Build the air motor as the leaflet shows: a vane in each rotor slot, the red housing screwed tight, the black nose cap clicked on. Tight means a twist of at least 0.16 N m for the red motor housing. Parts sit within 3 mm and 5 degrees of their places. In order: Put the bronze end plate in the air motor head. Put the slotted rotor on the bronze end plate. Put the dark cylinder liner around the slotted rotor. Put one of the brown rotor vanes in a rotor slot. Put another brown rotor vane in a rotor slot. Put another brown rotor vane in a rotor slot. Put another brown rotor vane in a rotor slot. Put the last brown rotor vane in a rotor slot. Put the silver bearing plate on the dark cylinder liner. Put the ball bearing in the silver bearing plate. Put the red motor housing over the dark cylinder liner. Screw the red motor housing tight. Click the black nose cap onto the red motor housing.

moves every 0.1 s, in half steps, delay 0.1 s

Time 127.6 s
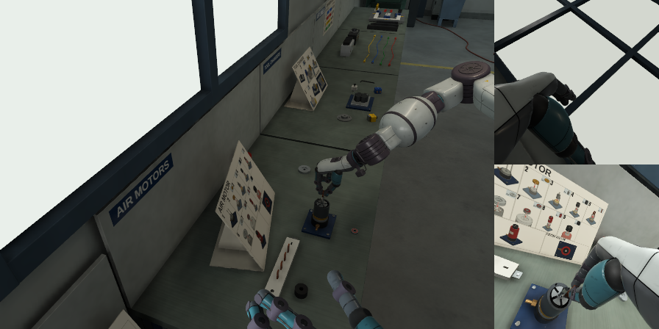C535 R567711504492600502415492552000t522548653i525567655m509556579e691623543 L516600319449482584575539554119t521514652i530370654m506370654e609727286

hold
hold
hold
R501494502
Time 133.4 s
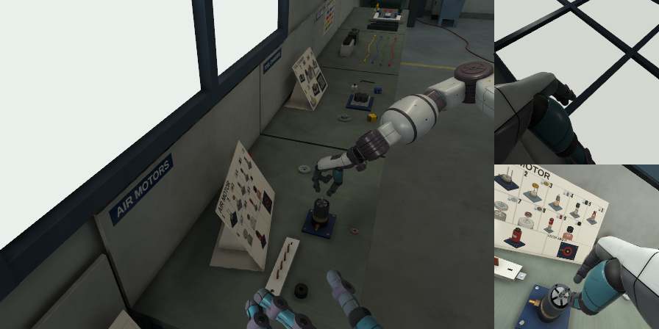C535 R566708503491600496414495551009t521538653i523580655m509554593e693623543 L516600319449482584575540554119t521514652i530370654m506370654e609727287

R451488446504502499500e421484492
R429508423504502499500e385492484
R417522410506502498500e365500473
R414536407506502500500e356510464
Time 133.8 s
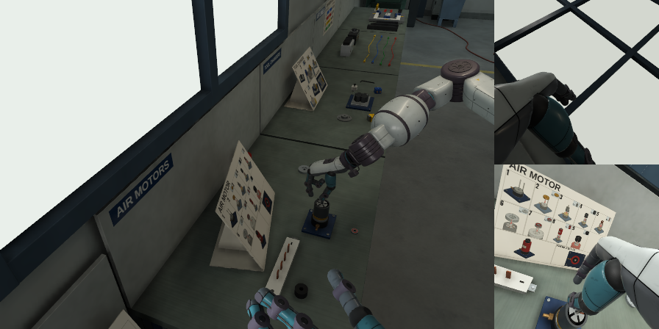C535 R554709489492600499415494552008t521538653i523579655m509554593e672621540 L516600319449482584575539554119t521514652i530370654m506370654e609727286

R416540406506502500500e359516454
R424544412504502501500e371522451
R431536420504502501500e389522449
R446536437504502501500e412522455
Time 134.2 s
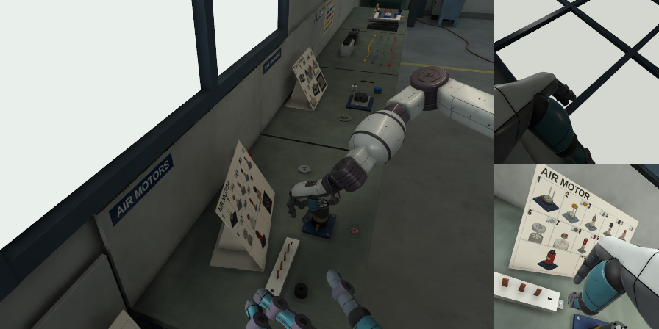C535 R538717471493600502416493554008t521538653i523579655m509554593e645625529 L516600319449482584575539554119t521514652i530370654m506370654e609727287

R454526449e432518462
R471518467
hold
hold
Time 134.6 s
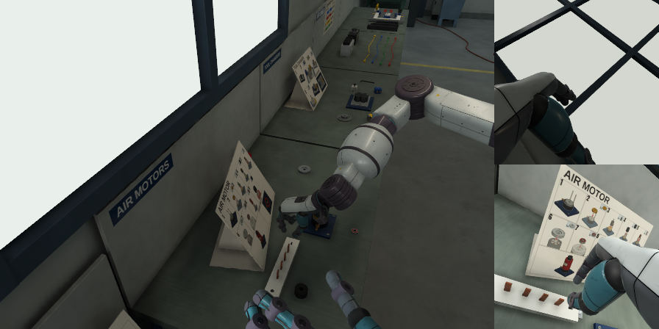C535 R531721463492600504416491554008t521538653i523579655m509554593e636627524 L516600319449482584575539554119t521514652i530370654m506370654e609727286

hold
hold
hold
R500526500
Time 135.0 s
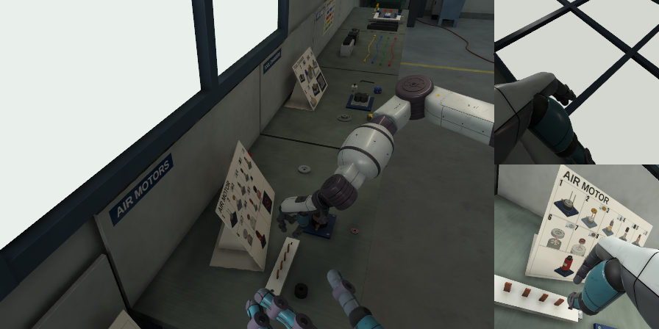C535 R532721463492600503416491554008t521538653i523579655m509554593e636627524 L516600319449482584575539554119t521514652i530370654m506370654e609727286

R500550500500502500500
R502560499499502498500e487532491
R500548500e489522493
R499540498e494518493
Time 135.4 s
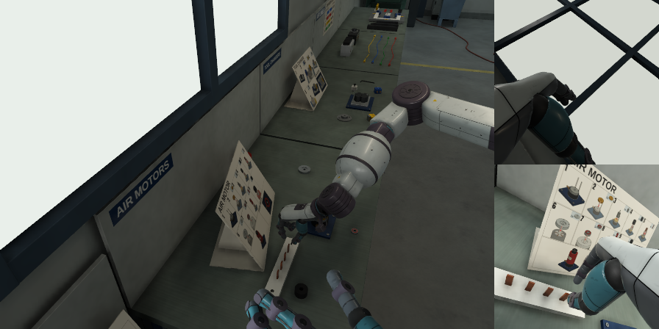C535 R532731463493600503417492555008t521538653i523579655m509554593e634633523 L516600319449482584575539554119t521514652i530370654m506370654e609727286

R502534499e496518495
R500524500
R502524499
hold
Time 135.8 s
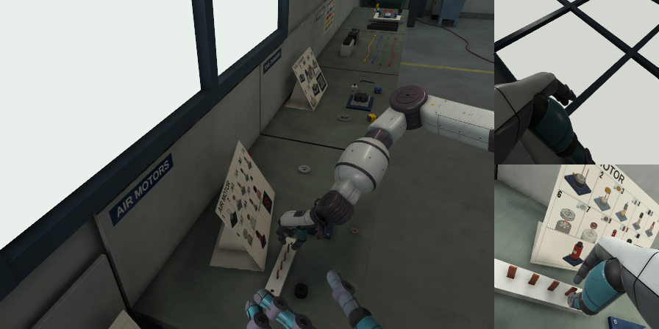C535 R532737463493600503417492555008t521538653i523579655m509554593e633637521 L516600319449482584575539554119t521514652i530370654m506370654e609727286

hold
hold
hold
Rt500502500i500496500
Rt500505500i501493500
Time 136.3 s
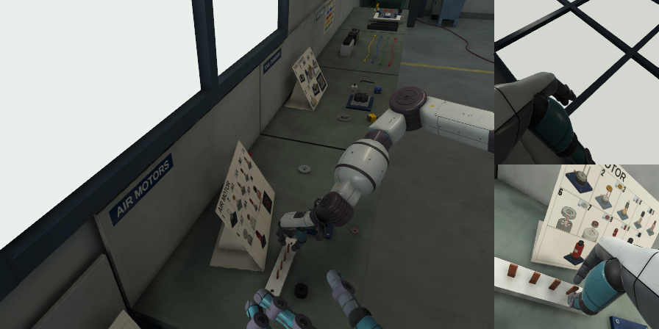C535 R532737463492600503417492555008t521538653i523578655m509554593e633637521 L516600319449482584575539554119t521514652i530370654m506370654e609727286

Rt500505500i501493500
Rt500505500i501493500
Rt500505500i501493500
Rt500505500i501493500
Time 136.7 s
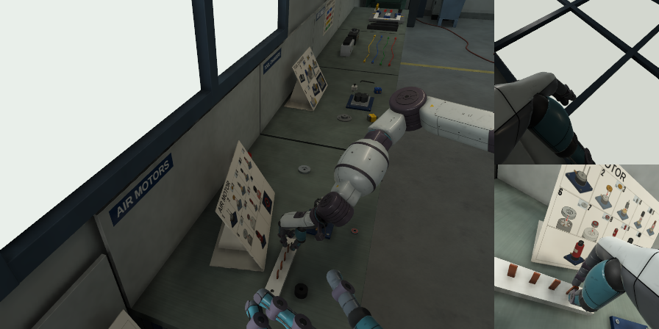C535 R532737463492600503417492555000t521544653i524570656m509554593e633637521 L516600319449482584575539554119t521514652i530370654m506370654e609727286

Rt500505500
Rt500501500i500496499
Rt501505498i501494498m500500499
Rt501509497i502491497m500499496
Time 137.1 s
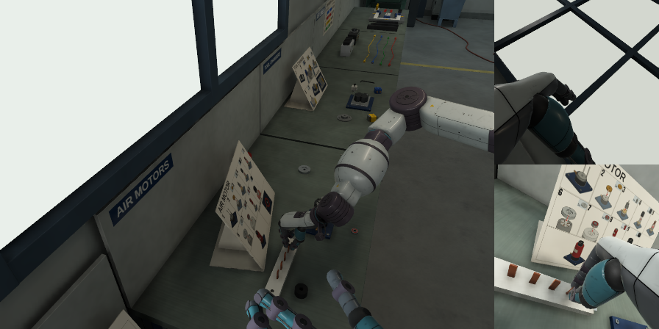C535 R532737463492600503417492555000t521545654i525566656m509554593e633637521 L516600319449482584575539554119t521514652i530370654m506370654e609727286

Rt501511496i502490496
Rt501510497m500500496
R500490500i501490497m500500496
R500478500i501489497m500500496
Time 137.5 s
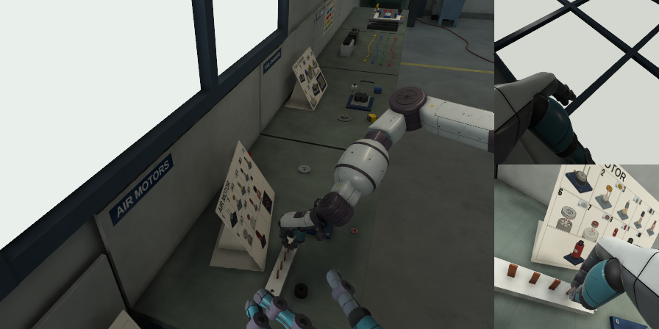C535 R532737463492600503417492555000t522547653i525566655m509554587e634637522 L516600319449482584575539554119t521514652i530370654m506370654e609727286

R501464502500498500500
R504456505500492500500m500500496e514468512
R513442517500480500500e540454528
R526434532500464500500m500500496e571446542
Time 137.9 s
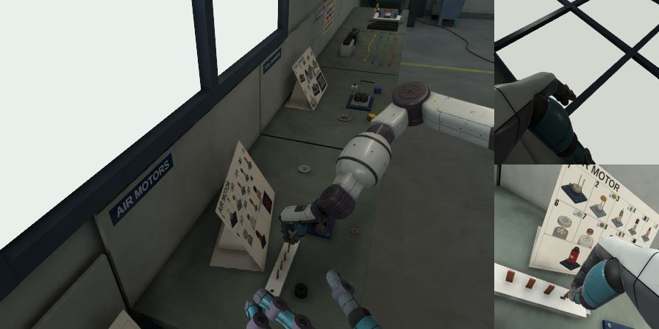C535 R533728464492600503413492549000t521546653i525565655m509554583e637631525 L516600319449482584575539554119t521514652i530370654m506370654e609727286

R539426549500450500500
R549428561499442498500m500501497
R552438564499438496500
R547446559498438499500e603438532
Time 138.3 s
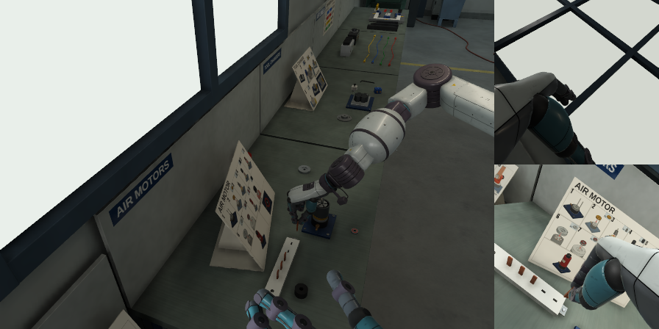C535 R542714476492600501401492512000t521546653i525565655m509555579e660619536 L517600319449482584575540553119t521514652i530370654m506370654e610727287

R538456551498448499500
R530466543498458499500
R528474538498464499500
R528474538498466499500
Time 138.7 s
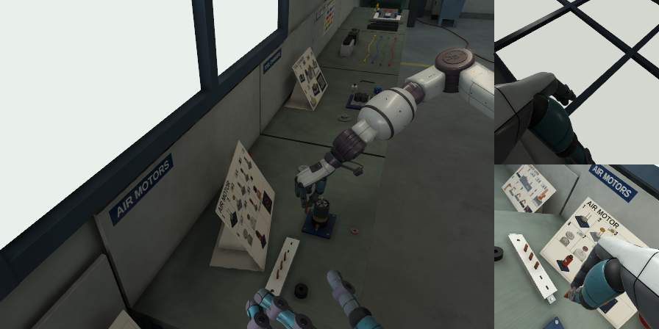C535 R549706485492600498402492479000t521546653i525565655m509555579e673608539 L516600319449482584575539554119t521513652i530370654m506370654e610727287

R526474540499468498500e542490508
R529478541499468498500e550524514
R531484541499468498500e551550516
R531482543499466498500e550556514
